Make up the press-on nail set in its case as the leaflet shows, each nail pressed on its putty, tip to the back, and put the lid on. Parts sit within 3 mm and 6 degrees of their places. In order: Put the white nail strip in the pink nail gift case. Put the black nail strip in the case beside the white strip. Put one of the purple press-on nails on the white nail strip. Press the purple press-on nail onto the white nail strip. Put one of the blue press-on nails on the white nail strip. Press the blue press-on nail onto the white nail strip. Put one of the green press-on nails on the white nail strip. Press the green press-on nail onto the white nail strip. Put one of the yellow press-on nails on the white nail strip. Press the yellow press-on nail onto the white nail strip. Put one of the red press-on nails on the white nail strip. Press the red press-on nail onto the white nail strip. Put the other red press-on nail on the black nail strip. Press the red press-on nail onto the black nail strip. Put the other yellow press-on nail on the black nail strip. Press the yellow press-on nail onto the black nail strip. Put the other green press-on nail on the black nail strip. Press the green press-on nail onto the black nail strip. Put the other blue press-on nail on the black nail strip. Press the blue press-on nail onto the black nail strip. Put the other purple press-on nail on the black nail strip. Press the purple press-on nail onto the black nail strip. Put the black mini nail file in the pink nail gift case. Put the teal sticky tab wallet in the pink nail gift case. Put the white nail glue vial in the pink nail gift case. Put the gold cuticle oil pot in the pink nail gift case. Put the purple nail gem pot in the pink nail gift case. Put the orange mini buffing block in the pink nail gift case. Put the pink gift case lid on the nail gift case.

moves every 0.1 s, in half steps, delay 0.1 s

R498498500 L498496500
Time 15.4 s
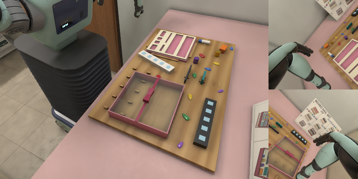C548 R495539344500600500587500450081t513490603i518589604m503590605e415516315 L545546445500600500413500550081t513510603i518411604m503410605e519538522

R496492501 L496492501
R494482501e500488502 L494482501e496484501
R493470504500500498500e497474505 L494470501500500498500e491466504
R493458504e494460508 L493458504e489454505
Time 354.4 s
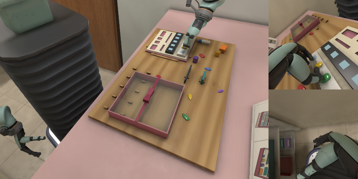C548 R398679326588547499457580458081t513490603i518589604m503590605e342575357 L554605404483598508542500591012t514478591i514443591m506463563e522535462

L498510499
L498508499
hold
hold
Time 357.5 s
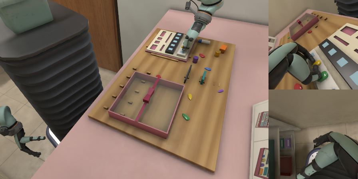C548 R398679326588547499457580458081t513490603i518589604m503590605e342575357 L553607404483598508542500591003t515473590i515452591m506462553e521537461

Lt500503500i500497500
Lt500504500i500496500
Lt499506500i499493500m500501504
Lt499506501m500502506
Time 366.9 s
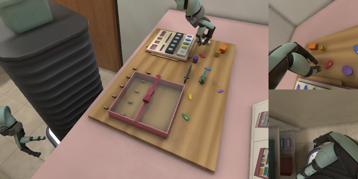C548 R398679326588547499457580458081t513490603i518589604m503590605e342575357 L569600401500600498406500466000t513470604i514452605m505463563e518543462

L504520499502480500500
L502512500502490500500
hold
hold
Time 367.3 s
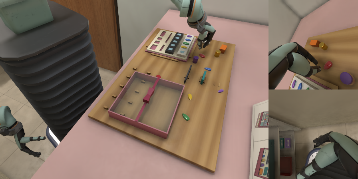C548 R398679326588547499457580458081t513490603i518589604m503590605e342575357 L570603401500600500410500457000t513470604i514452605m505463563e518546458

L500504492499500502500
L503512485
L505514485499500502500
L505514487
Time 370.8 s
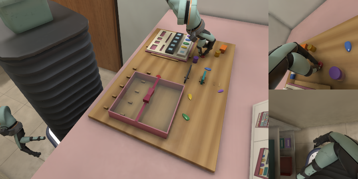C548 R398679326588547499457580458081t513490603i518589604m503590605e342575357 L572609397503600500401503487000t513467603i514453604m505463554e518544460

L500500500500534500500m500500501
L500500500500536500500
L500500498500536500500
L500498498498536500500
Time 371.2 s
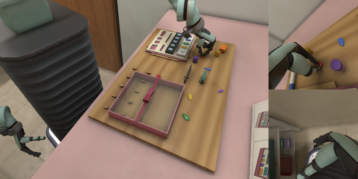C548 R398679326588547499457580458081t513490603i518589604m503590605e342575357 L572609397503600500401503513000t513467603i514453604m505463555e518540464

L500498498498536500500
L502500500500534500500
L502500500500534500500
L500500498500536502500
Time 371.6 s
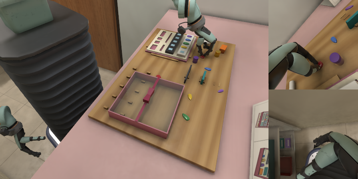C548 R398679326588547499457580458081t513490603i518589604m503590605e342575357 L572609397503600499408503538000t513467603i514453604m505463555e519535467

L500500498500536502500
L500500498500534500500
L500500500500534500500
L500500500500536500500
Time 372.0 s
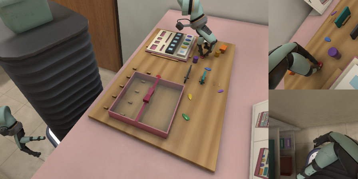C548 R398679326588547499457580458081t513490603i518589604m503590605e342575357 L572609396502600499421503561000t513467603i514453604m505463555e521530467

L500500498499536502500
L500500498499536502500e524458478
L500500498500534500500
L502500501502534500500
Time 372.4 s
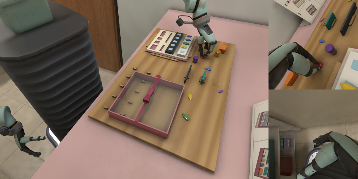C548 R398679326588547499457580458081t513490603i518589604m503590605e342575357 L572609396502600498443503582000t513467603i514453604m505463555e525522464

L504500499502534500500
L501500498500534500500
L498500499499536502500m500500501
L498500499499536502500
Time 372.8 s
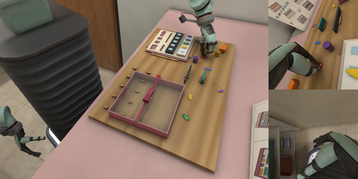C548 R398679326588547499457580458081t513490603i518589604m503590605e342575357 L573609396501600498463502593000t513467603i514453604m505463556e524526463

L500500498500536500500
L499500496500536500500
L497498497500536500500
L498498499500536500500
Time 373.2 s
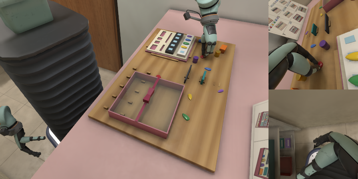C548 R398679326588547499457580458081t513490603i518589604m503590605e342575357 L573609396501600497492503600000t513467603i514453604m505463556e523532461

L500498498500534502500e507514470
L499500496500534502500
L500500498500534500500
L500498498500530500500
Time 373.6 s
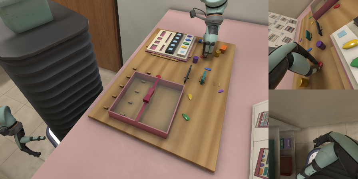C548 R398679326588547499457580458081t513490603i518589604m503590605e342575357 L573609396500600497515503599000t513467603i514453604m505463556e525535454

L500498498500524500500
L498498499502518500500
L498494500
L500488500
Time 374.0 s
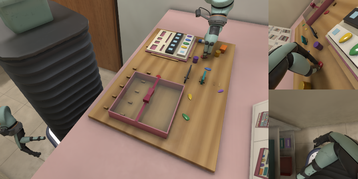C548 R398679326588547499457580458081t513490603i518589604m503590605e342575357 L573609396499600497531503595000t513467603i514453604m505463556e526536450

L502478500i501503499
L505468497t501497499i501503499m500500499
L511468495t500505502i499496502m500500506
L509482496t500502501i499498501
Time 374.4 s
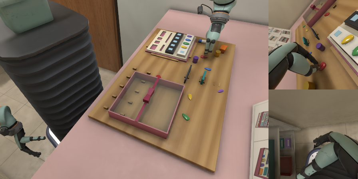C548 R398679326588547499457580458081t513490603i518589604m503590605e342575357 L574605396499600498531502595000t513465603i514455604m505463556e527534450

Lt500504501i499497501m500500504
Lm500500502
hold
Lt500503501i500496501
Lt500513503i499485503
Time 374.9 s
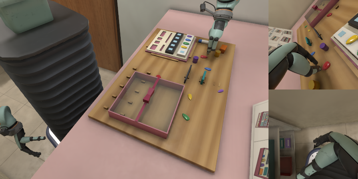C548 R398679326588547499457580458081t513490603i518589604m503590605e342575357 L575604395499600498531503595000t513470604i513451605m505463562e527534450

Lt499527502i498474502
Lt500532499i499472499
Lt500526497i500476496
Lt501517497i501486497
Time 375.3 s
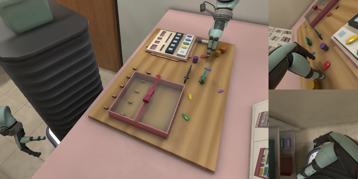C548 R398679326588547499457580458081t513490603i518589604m503590605e342575357 L575604395499600498531503595045t512501605i512422607m505463563e527534450

Lt500510498i501489497
hold
hold
L498500499504496507500t500499500i500501500
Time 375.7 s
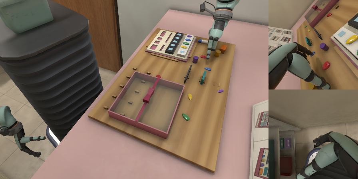C548 R398679326588547499457580458081t513490603i518589604m503590605e342575357 L575604395499600498531503595059t512510603i513414605m505463563e527534450

L500504498508492515500t500494501i500507498
L500506498508490519500t501491499i500512491e503516458
L500506498509490521500t500488494i500510489
L498504499508492515500t500487488i500509488
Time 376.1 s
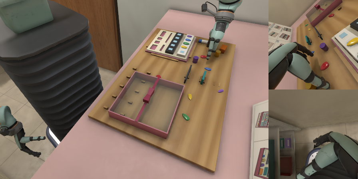C548 R398679326588547499457580458081t513490603i518589604m503590605e342575356 L575606395488599502525501597046t513503604i513426601m505463563e528537441

L498502500506494509500t500489488i501510493
L498500500t501489492i501511497e499510488
Lt501490496i501507499
L498496500500500500500t500492499i500505500
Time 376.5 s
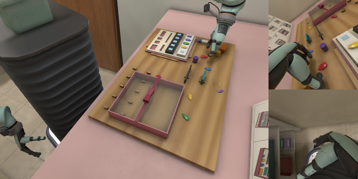C548 R398679326588547499457580458081t513490603i518589604m503590605e342575357 L575607395481598505521499598025t514488591i514438592m505463563e527538438

L498494500t500497500
Lt500499500
hold
Lt500498500
Lt500498499i501503499m500500499
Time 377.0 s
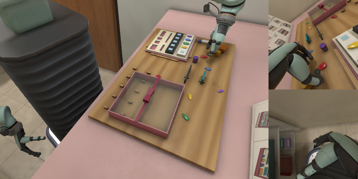C548 R398679326588547499457580458081t513490603i518589604m503590605e342575357 L575607395481598505521499598015t514481590i514442591m505463562e527538438

Lt500498500i500501500m500501500
Lm500501500
Lm500500501
Li500499500m500499500
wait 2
L490504500
L484514502502498500500
L484518504
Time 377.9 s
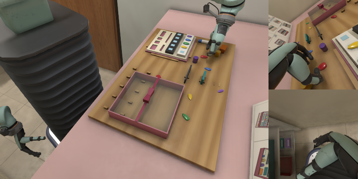C548 R398679326588547499457580458081t513490603i518589604m503590605e342575357 L573608395481598505521499598015t514480591i514441591m505463562e527539440

L486518503
L490516500
L494516499
L498510500
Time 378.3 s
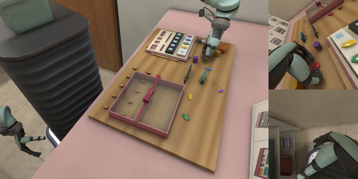C548 R398679326588547499457580458081t513490603i518589604m503590605e342575357 L572612396481598505521499598015t514480591i514441591m505463562e526541439

L498504500
L498502500
hold
hold
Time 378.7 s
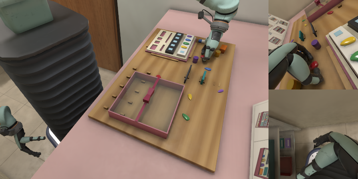C548 R398679326588547499457580458081t513490603i518589604m503590605e342575357 L572614396481598505520499598015t514480590i514441591m505463562e526542438

Lt500497500i500502500
Lt500495500i500504500
hold
Li500504501
Li500504501
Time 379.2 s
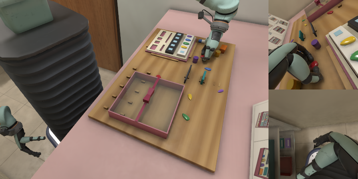C548 R398679326588547499457580458081t513490603i518589604m503590605e342575357 L572614396481598505520499598009t514476590i515445591m505463562e526542438

Li500504501
Lt500498500i500504500
Lt500497500i500505500
Lt500501500i500500501
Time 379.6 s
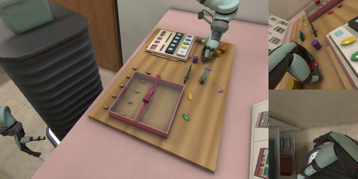C548 R398679326588547499457580458081t513490603i518589604m503590605e342575357 L572613396481598505520499598006t514475590i515449592m505463562e526542438

Lt500498499i500503499m500500499
Lt501495498i501506497m500500497
Lt501492497i502508496
Lm500500497
Lm500500497
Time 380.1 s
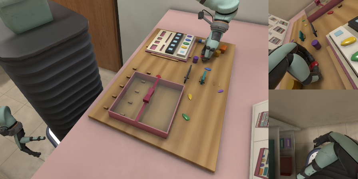C548 R398679326588547499457580458081t513490603i518589604m503590605e342575357 L572614396481598505520499598006t515475590i516449591m505463560e526542438

Lt501492497
Lm500500497
hold
hold
Lm500500498
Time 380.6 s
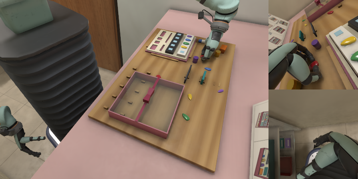C548 R398679326588547499457580458081t513490603i518589604m503590605e342575357 L572614396481598505520499598006t515474590i516449591m505463555e526542438

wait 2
L496500501m500499498
L496498501
L498496500
L498494500
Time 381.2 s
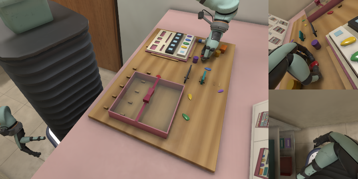C548 R398679326588547499457580458081t513490603i518589604m503590605e342575357 L572613396481598505521499598006t515474590i516449591m505462552e526541439

L498492500t501494498i500506498
L498492500t501497499i500504499
Lm500500501
hold
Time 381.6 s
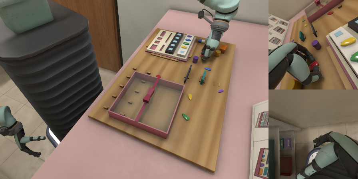C548 R398679326588547499457580458081t513490603i518589604m503590605e342575357 L572613396481598505521499598007t515475591i516449592m505462553e526541439

Lt500496498
hold
hold
L498492499
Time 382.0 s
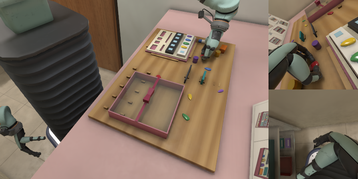C548 R398679326588547499457580458081t513490603i518589604m503590605e342575357 L572613396481598505521499598007t515475591i516449592m505462553e526541439

L498490499
L498488500
L498484500
L496482501
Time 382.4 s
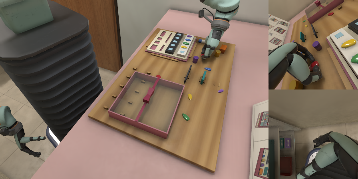C548 R398679326588547499457580458081t513490603i518589604m503590605e342575357 L572611396481598505521499598007t515475591i516449592m505462553e526540441

L496484501
L496484501
L492482500500502500500
L490484500500504500500
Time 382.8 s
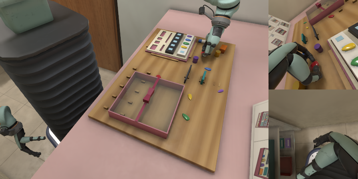C548 R398679326588547499457580458081t513490603i518589604m503590605e342575357 L571608396482598505521499598007t515475591i516449592m505462553e526539445

L488488501502504500500
L485490499502504500500
L485492499500506500500
L484494502500506500500
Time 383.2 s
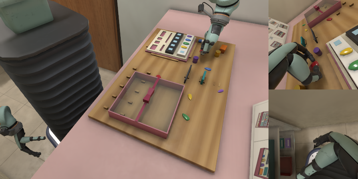C548 R398679326588547499457580458081t513490603i518589604m503590605e342575357 L569607396482598507524497597007t515475591i516449592m505462553e526538448

L484494502502504500500
L484496500502504500500
L484496500500506500500
L484496500500506500500
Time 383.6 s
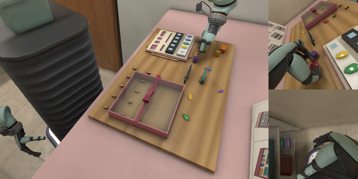C548 R398679326588547499457580458081t513490603i518589604m503590605e342575357 L566606396483598508528497596007t515475591i516449592m505462553e525537450

L484496500500506500500
L484498500502506500500
L484498502502506500500
L484496502502506500500
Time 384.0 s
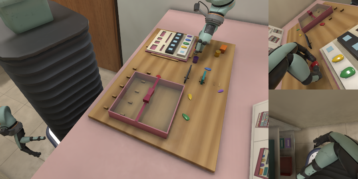C548 R398679326588547499457580458081t513490603i518589604m503590605e342575357 L562606397484598510532496594007t515475591i516449592m505462553e525537452

L484496500
L484496500500504500500
L484496500500506500500
L484496500502506500500
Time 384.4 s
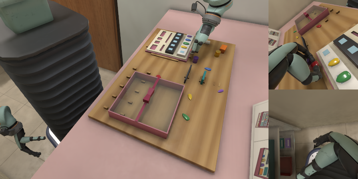C548 R398679326588547499457580458081t513490603i518589604m503590605e342575357 L559606397484598511536495593007t515475591i516449592m505462553e524537454

L484496500502506500500
L484496500500506500500
L486498501500504500500e501490506
L486498501502504500500e501492504
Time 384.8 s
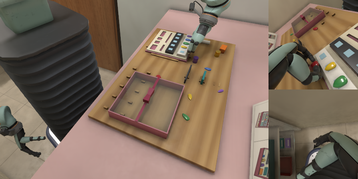C548 R398679326588547499457580458081t513490603i518589604m503590605e342575357 L556606397485598513540494592007t515475591i516449592m505462553e524536456

L484496500502506500500e499496504
L484496500500506500500
L484496500500506500500
L484496500502506500500
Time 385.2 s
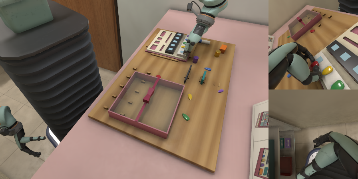C548 R398679326588547499457580458081t513490603i518589604m503590605e342575356 L553606397486598514543493590007t515475591i516449592m505462553e524535457

L484498502502506500500
L486498501
L485496499500504500500
L487496499502504500500
